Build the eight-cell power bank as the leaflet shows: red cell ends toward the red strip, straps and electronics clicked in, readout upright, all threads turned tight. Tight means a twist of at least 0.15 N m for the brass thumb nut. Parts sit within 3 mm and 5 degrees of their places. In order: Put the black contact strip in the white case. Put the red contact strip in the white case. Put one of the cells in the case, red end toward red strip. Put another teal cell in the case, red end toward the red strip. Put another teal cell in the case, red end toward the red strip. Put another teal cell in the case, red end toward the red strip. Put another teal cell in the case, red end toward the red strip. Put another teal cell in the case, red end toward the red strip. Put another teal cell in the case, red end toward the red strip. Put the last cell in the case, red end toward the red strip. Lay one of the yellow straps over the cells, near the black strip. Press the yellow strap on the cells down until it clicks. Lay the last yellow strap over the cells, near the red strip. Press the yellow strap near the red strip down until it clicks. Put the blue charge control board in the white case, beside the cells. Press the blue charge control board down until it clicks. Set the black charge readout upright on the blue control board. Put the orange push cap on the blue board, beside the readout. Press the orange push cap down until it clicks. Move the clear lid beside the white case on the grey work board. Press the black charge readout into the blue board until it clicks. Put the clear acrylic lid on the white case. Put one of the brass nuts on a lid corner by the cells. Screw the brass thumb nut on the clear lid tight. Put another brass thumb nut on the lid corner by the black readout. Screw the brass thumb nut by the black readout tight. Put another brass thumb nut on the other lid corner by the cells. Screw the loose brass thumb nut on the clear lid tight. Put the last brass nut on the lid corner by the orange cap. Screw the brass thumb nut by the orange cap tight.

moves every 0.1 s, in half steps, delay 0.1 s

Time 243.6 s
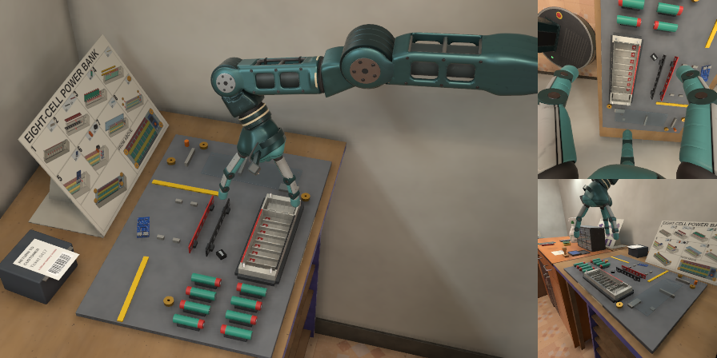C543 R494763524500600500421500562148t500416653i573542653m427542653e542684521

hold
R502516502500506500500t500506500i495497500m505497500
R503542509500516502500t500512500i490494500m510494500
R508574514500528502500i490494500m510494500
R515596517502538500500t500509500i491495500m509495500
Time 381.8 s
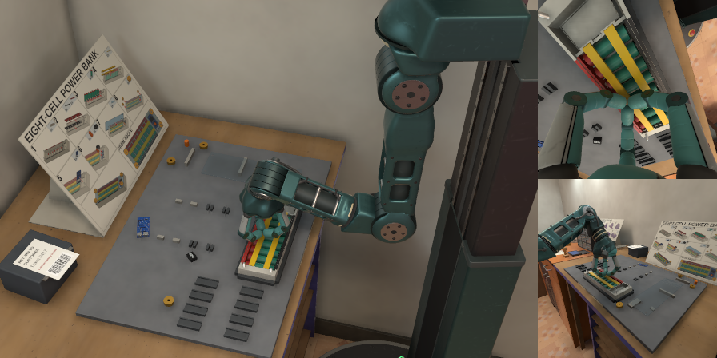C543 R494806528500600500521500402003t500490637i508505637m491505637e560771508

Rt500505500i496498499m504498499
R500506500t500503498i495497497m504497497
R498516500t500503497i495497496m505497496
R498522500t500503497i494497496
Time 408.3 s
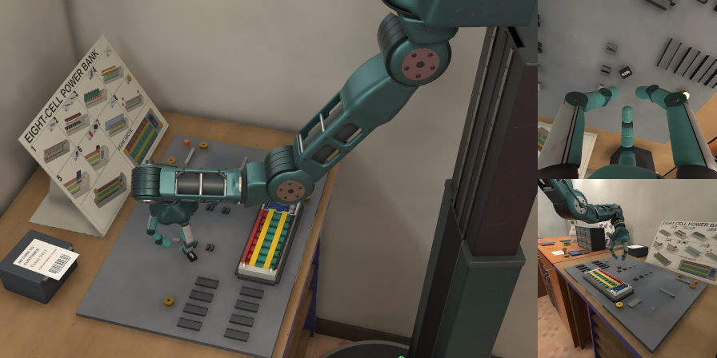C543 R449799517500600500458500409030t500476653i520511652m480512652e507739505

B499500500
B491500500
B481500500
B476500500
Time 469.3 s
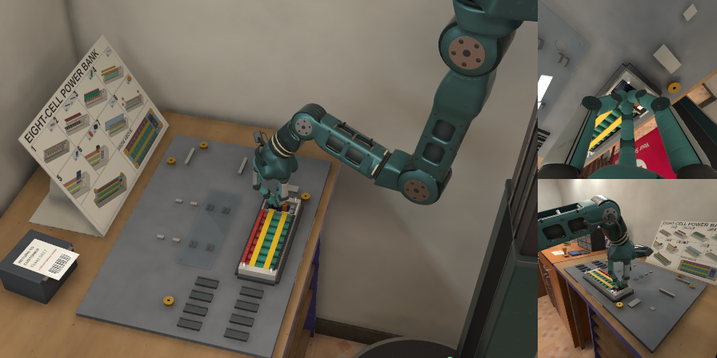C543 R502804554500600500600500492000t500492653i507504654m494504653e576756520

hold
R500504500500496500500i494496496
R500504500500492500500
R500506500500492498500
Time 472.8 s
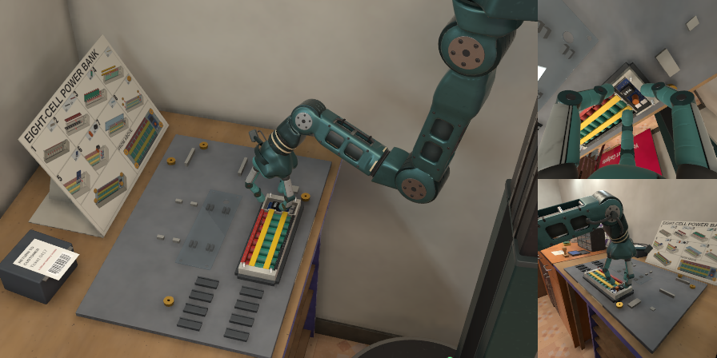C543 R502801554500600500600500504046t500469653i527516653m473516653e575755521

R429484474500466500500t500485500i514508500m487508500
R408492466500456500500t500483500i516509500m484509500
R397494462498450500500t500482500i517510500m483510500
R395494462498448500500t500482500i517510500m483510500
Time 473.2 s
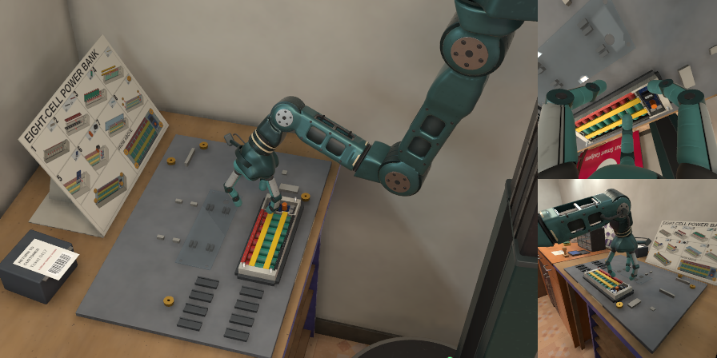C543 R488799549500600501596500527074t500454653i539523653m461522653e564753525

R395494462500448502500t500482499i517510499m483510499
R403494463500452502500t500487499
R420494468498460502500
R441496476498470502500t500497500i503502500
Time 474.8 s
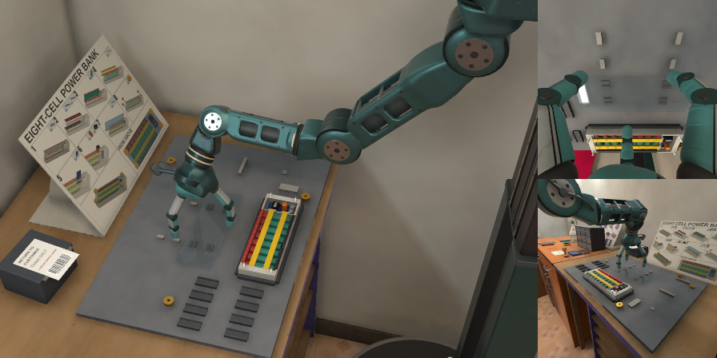C543 R459802538500600500571500570124t500430652i562536652m439535652e534737531

R502546500
R500528500
R500510500
hold
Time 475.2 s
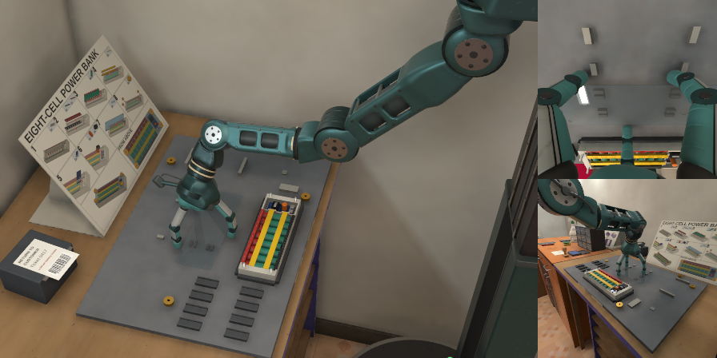C543 R459810538500600500572500570124t500430652i561536652m439535652e533737531

hold
Rt500508500i495497500m505497500
Rt500514500i490494500m510494500
Rt500513500i490494500m511494500
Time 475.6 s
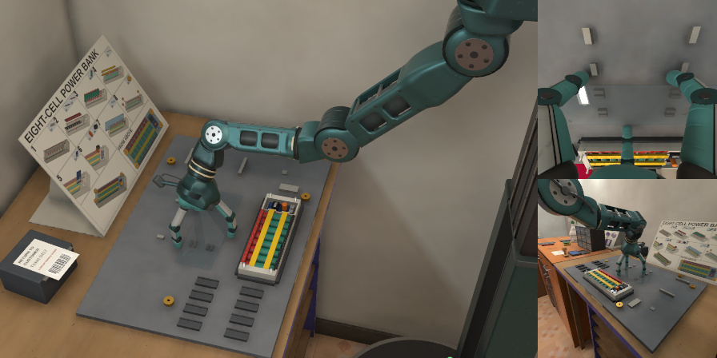C543 R459810538500600500572500570119t500433652i559534652m441534652e533737531

Ri490494500m504498500
Rt500492500i489494500m500500501
Ri489494500
Ri489494500
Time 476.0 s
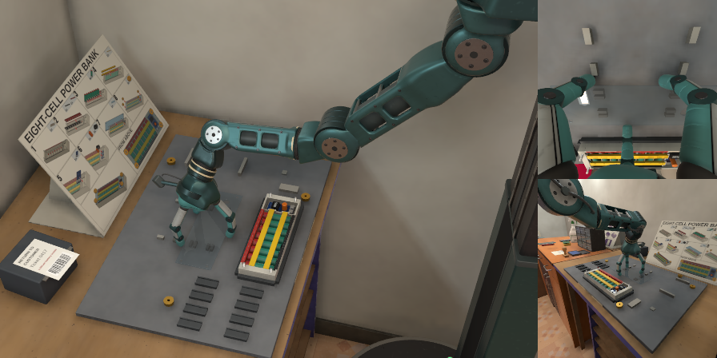C543 R459810538500600500572500570108t500437652i550529652m442533652e533737531

Rt500507500i494497500m510494501
Rt500517500i487493499m520489500
Rt500522500i481489497m528484499
hold
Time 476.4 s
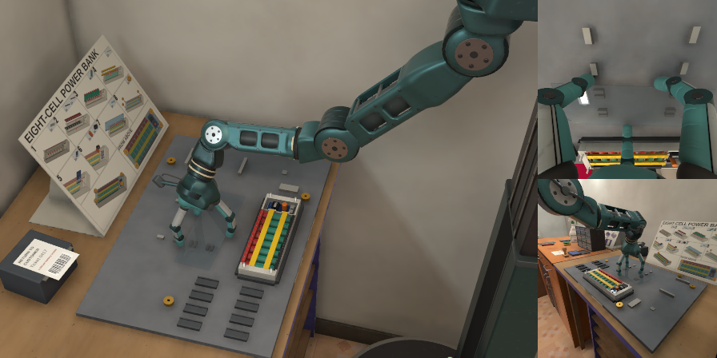C543 R459810538500600500572500570101t500441653i545526652m443533652e533737531

hold
R502498500t500508499i487492498m526485499
R502494498t500512498i485492497m526485497
R502472498t500512498i484491496m527485496
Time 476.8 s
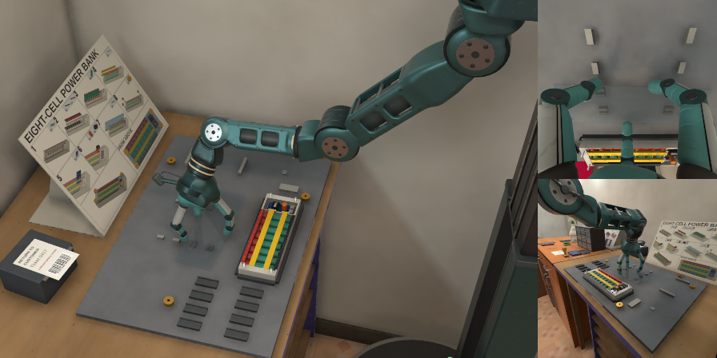C543 R459808538500600500572500570085t500451652i538522652m448530653e533736531

R509446495t500511498i483490495m528484495
R533442483500496502500t500510498i482490495m529483495
R567462465500494500500i482489495m529483495
R589486454500492500500t500492502i504502501m511494500
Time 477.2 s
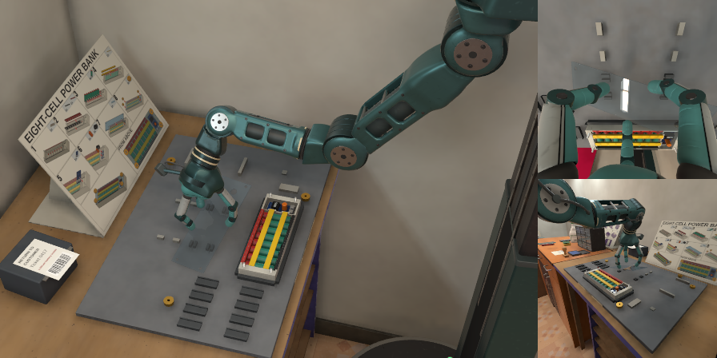C543 R464799536499600500570501571074t500463650i537521652m451528653e538740530

R594496451500492498500m512493499
R560500468500494498500t500491502i507504501m504498500
Ri504502500m498501500
hold
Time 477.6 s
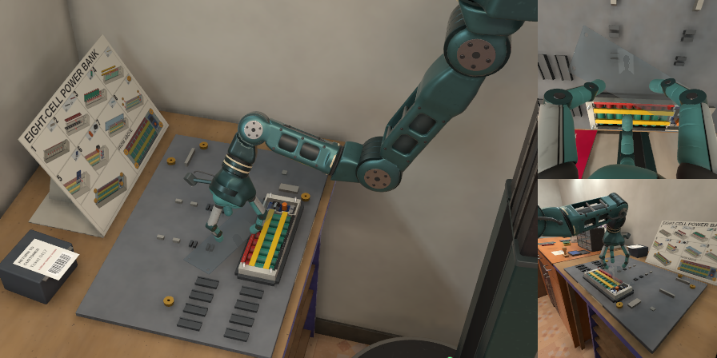C543 R479798528499600500567500574073t500455652i540523653m463521652e554750524

R498502502500500500500m497502501
R500500500
Rm499501500
hold
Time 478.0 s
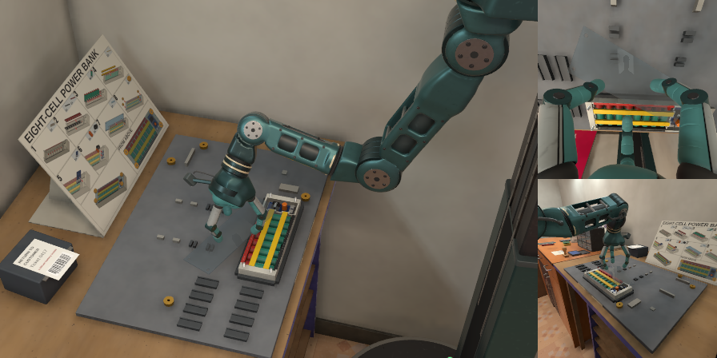C543 R479798528499600500567500574076t500454652i540523653m460523653e554750524

hold
hold
hold
hold
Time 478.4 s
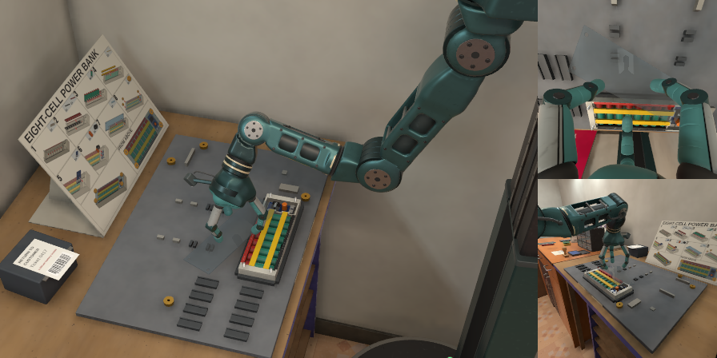C543 R479798528499600500567500574076t500454652i540523653m460523652e554750524

R508500512495480495500t500496500i503502500m497502500
R515498521490460488500t500490500i508505500m492505500
R516498525488452486500t500485500i513507500m487507500
R516498525491450484500t500483500i515509500m485509500
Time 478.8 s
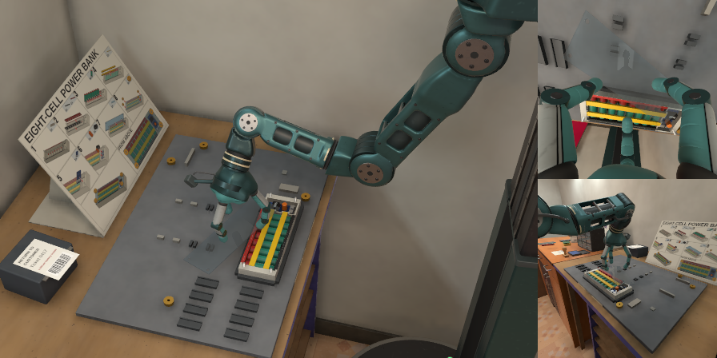C543 R481798530505600496553500585087t500448653i545526653m456526652e551748526

R516498525493450483500t500484500i514508500m485508500
R515498521493454483500
R510502514496472489500
R503506505499490496500
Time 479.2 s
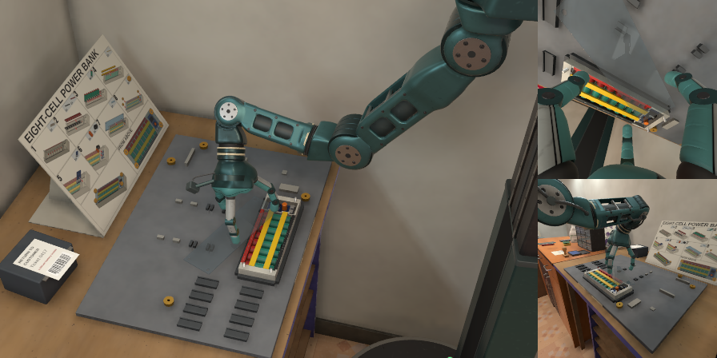C543 R484798535518598495522501598122t500430653i560534653m440535653e541742532

R502506500
R500504498
hold
hold
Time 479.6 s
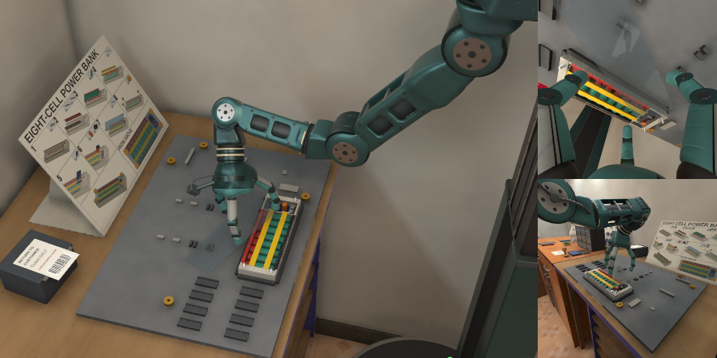C543 R485799535519598495520501598124t500429653i560535653m439535652e539741532

hold
R502520500
R504538501
R504542501
R502530500
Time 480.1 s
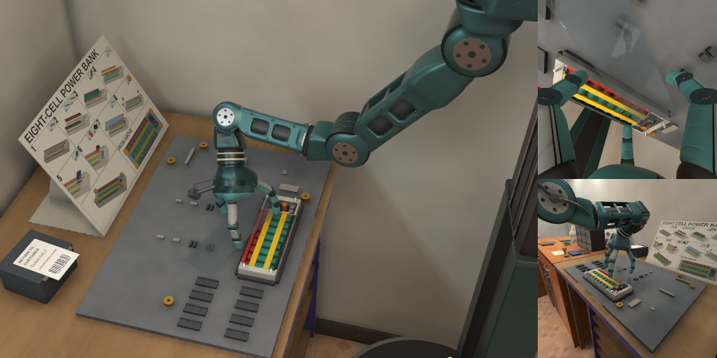C543 R485803535519598495520501598124t500429653i560535653m439535652e539741532

R500516500
hold
hold
hold
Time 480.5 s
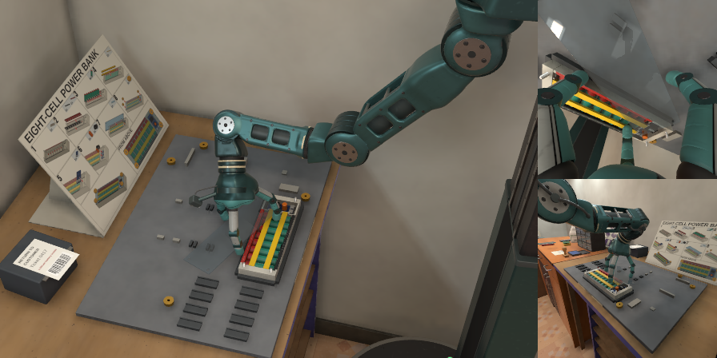C543 R485807535519598495520501598124t500429653i560535653m439535652e539741532

R500500500t500507500i496498500m505497500
Rt500513500i491495500m510494500
Ri490494500m510494500
Rt500508500i490494500m510494500
Rt500493500i502501500m511494500
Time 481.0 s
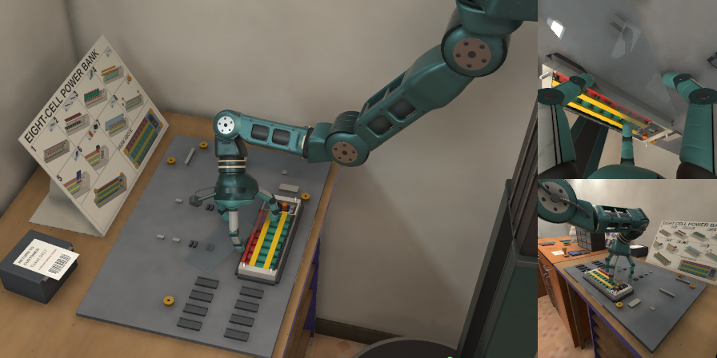C543 R485807535519598495520501598109t500439653i556532653m446531652e539741533

Rm511494500
Rm505497500
Rt500507500i489494501m506497500
Rt500516500i480488500m514492499
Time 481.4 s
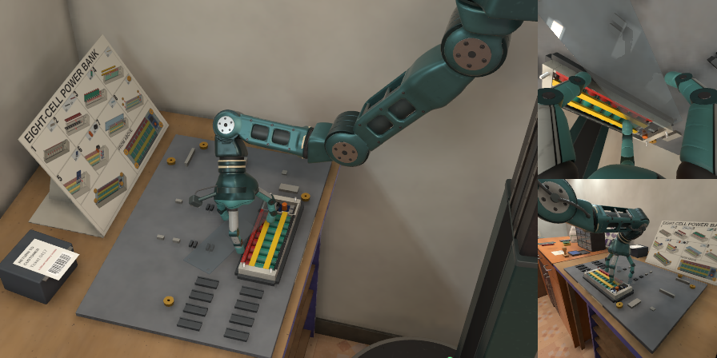C543 R485807535519598495520501598111t500433653i559534652m452528652e539741533

Rt500521499i473484498m521488497
hold
hold
Ri474485499
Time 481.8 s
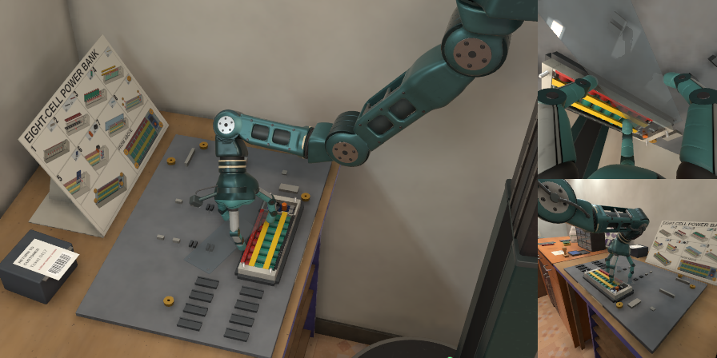C543 R486807535519598495520501598100t500444653i557533652m454527653e539741532

hold
hold
hold
R496490499
R496480499
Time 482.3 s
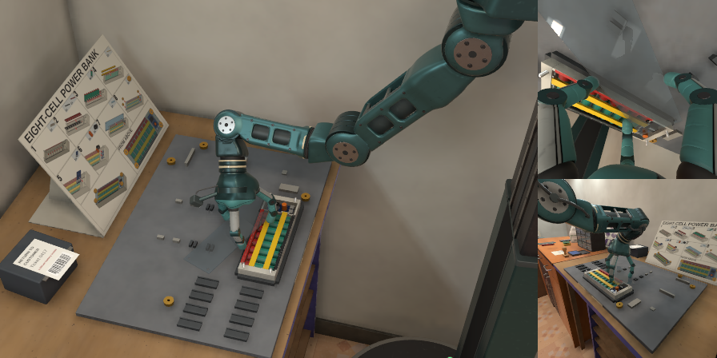C543 R486807535519598495521501598099t500445652i557533652m454526653e539741532

R494470501
R498468500
R502476500
hold
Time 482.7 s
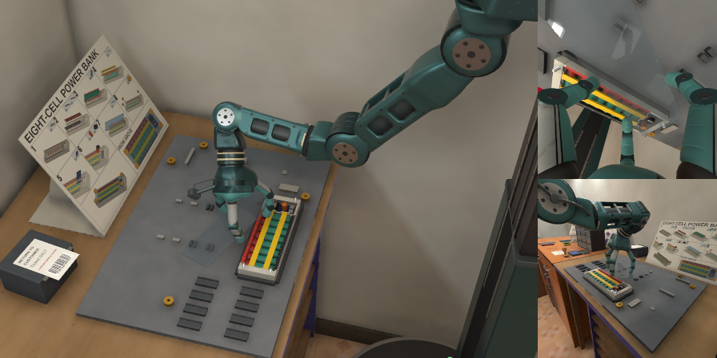C543 R485801535518598495520501598096t500447652i559534652m458524652e539741532

hold
hold
R498500500
hold
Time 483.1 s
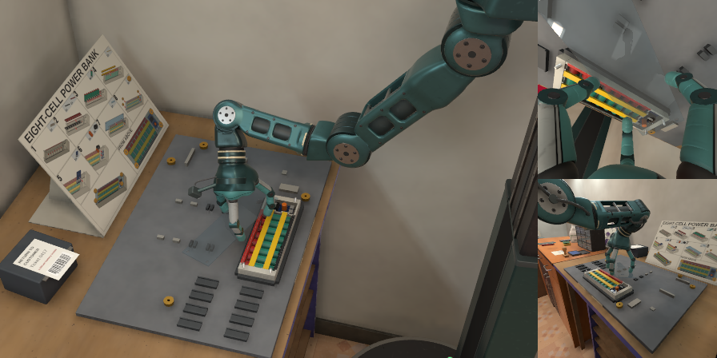C543 R485800535519598495520501598096t500447652i559534652m458524652e540741532

hold
hold
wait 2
R492492488501486504500
R482486477501472508500
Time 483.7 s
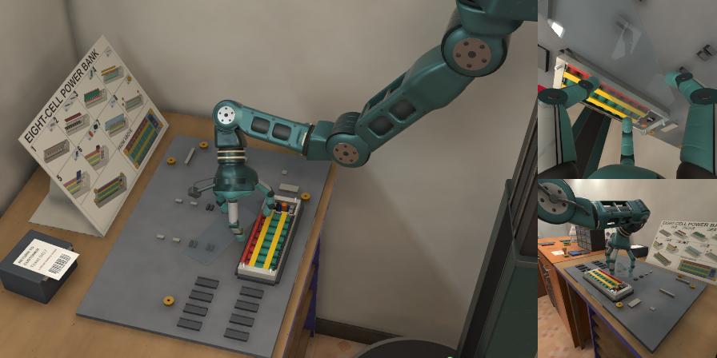C543 R485800535519598495520501598096t500447652i559534652m459524652e540741532

R473488467502462512500
R471494465502456514500
R470498462500454514500
R470498462498454514500
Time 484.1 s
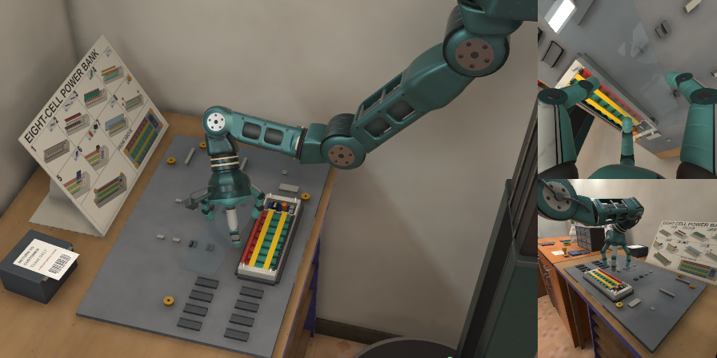C543 R479798529510599500491501600096t500447652i559534652m459524652e536739529

R471498465498458514500
R475498467498462514500
R485498479498478510500
R495498493499492504500
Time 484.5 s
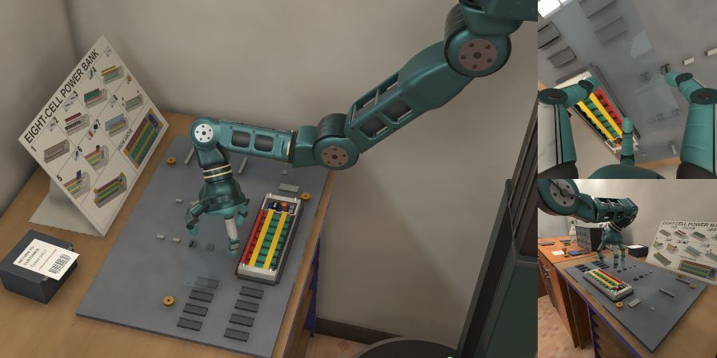C543 R473798521500600501462500593096t500447652i559534652m459524652e532737526

hold
hold
hold
B499500499
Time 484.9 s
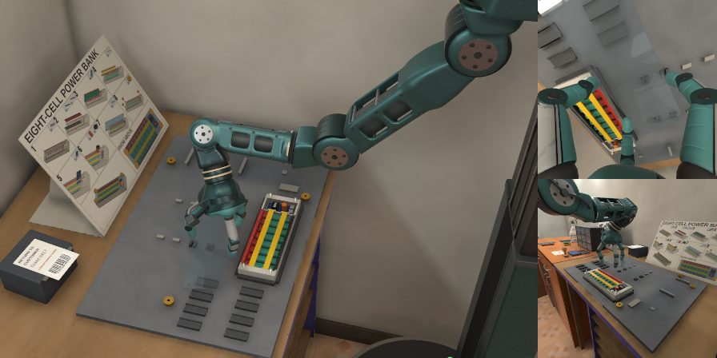C543 R473798521500600501461499592096t500447652i559534652m459524652e531736525

B491500492
B476500479
B460501465
B449502457
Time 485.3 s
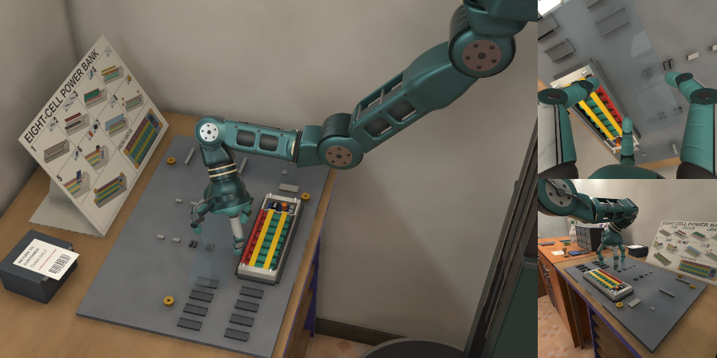C543 R478799525501600501465500594096t500447652i559534652m459524652e536736526

B447502455
B452502460
R496502499 B464501470
B481500485
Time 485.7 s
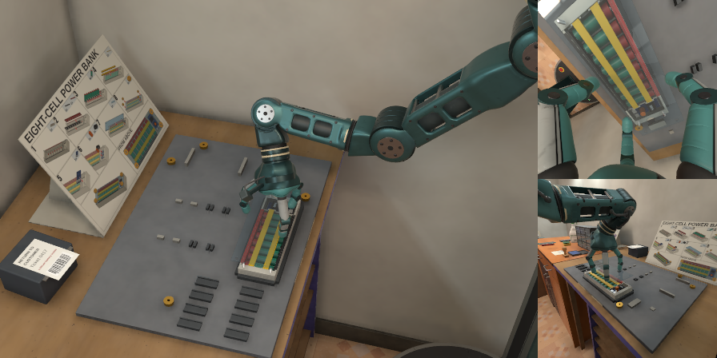C543 R504797536499600501477499597096t500447652i559534652m459524652e559736530

R486508500
hold
hold
hold
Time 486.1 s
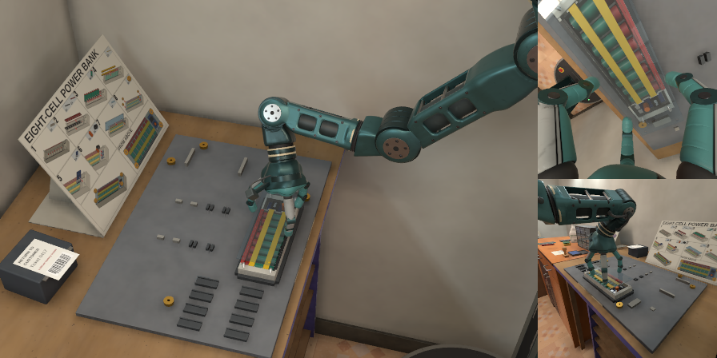C543 R505799537500600501478499598096t500447652i559534652m459524652e564736531

hold
hold
hold
hold
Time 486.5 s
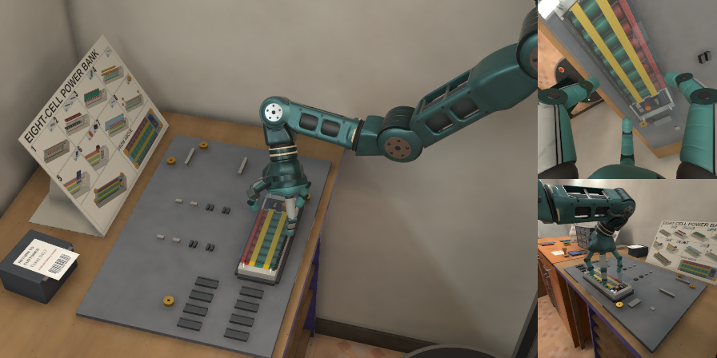C543 R506798537499600501478499598096t500447652i559534652m459524652e564736531

hold
hold
R502504500
R502508498
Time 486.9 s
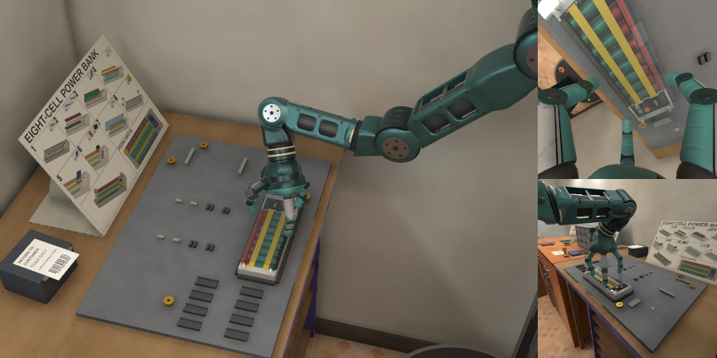C543 R505798537500600501478499598096t500447652i559534652m459524652e564736531

R500510500
R500508500
R500506500
R500504500
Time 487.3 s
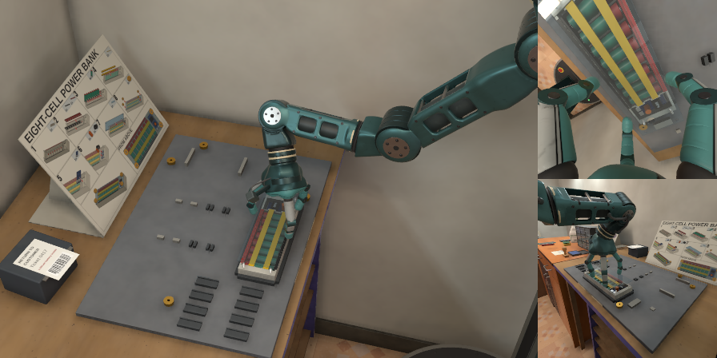C543 R506800537500600501478499598096t500447652i559534652m459524652e564736531

hold
hold
hold
hold
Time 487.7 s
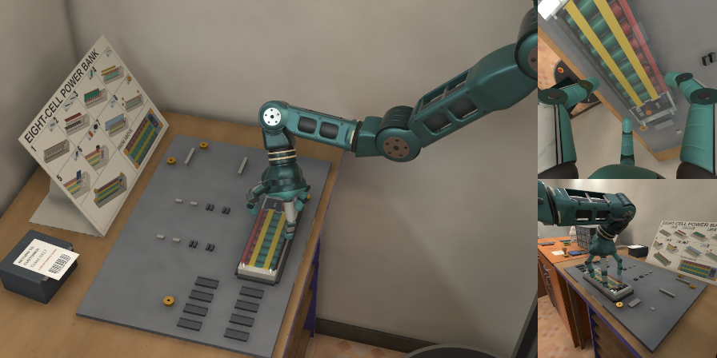C543 R506801537500600501478499598096t500447652i559534652m459524652e563736531

R500508500
R502514500498498500500
R502516500
R502512500
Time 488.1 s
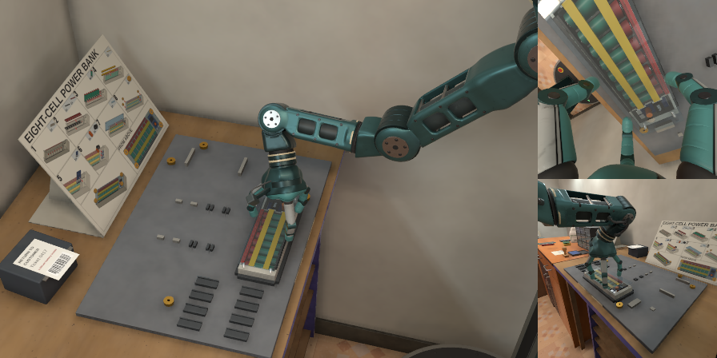C543 R506803537500600500477500597096t500447652i559534652m459524652e563736531

hold
hold
hold
R500506500
R500512500
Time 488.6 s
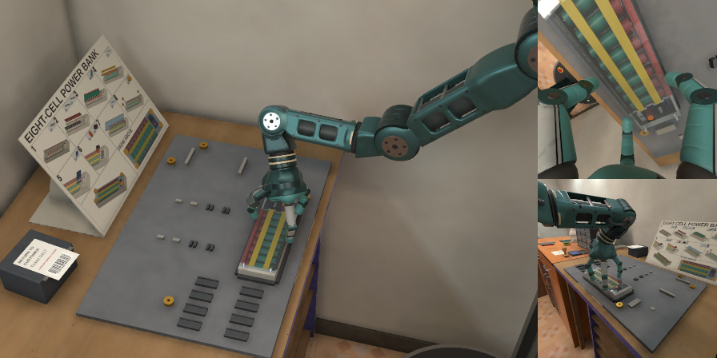C543 R506804537500600500477500597096t500447652i559534652m459524652e563736531

R500510500
hold
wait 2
Rt500505500i475486500m511494499
R500502500t500495502i487493502m498501502
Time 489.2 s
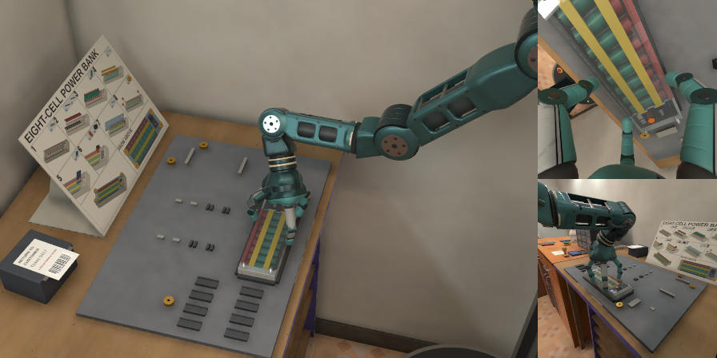C543 R506806537500600500477500597096t500447652i559534652m459524652e563735531

Rt500483500i501500501m483510501
R500500500t500480500i506503500m478513500
Rt500482498i507504500m477513498
Rt500492499m488507498
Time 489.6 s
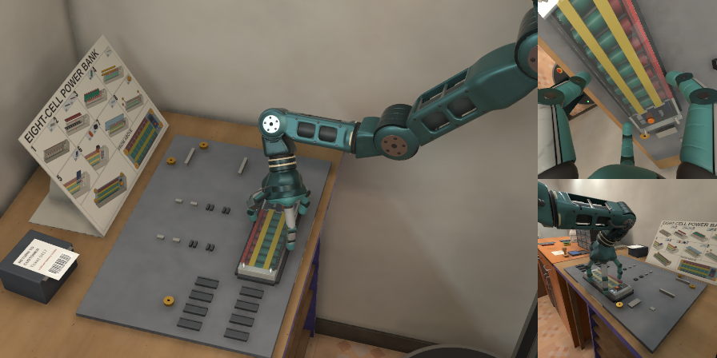C543 R506806537500600500477500597122t500430653i561535653m442533654e563735531

Rt500498500i502501500m497502499
Rt500501500
hold
hold
R500494500
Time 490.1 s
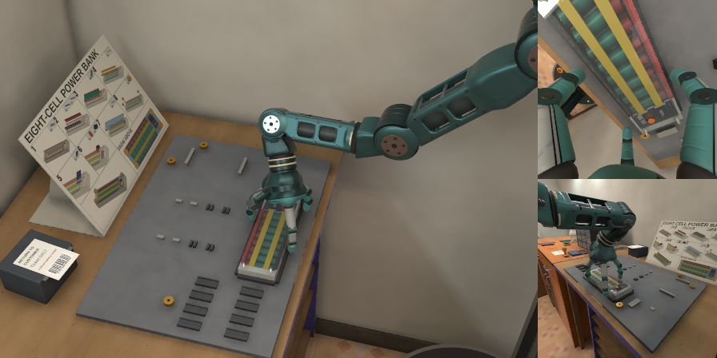C543 R506806537500600500477500597133t500426652i565537653m435537652e563735531

R500484500
R500478500
R500476500
R500480500
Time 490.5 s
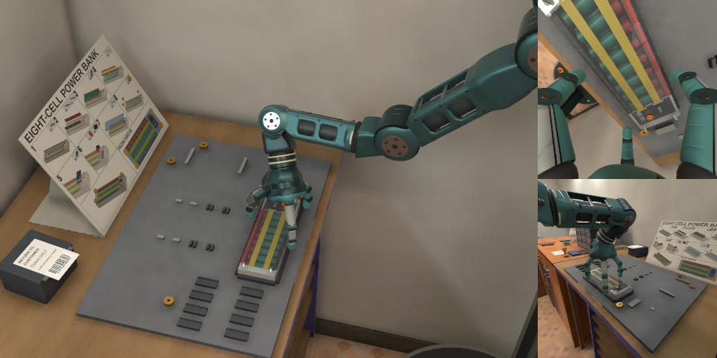C543 R506803537500600500477500597132t500426652i565537653m435537652e563736531

hold
hold
hold
R484492511500484500500t500505500i496498500m505497500
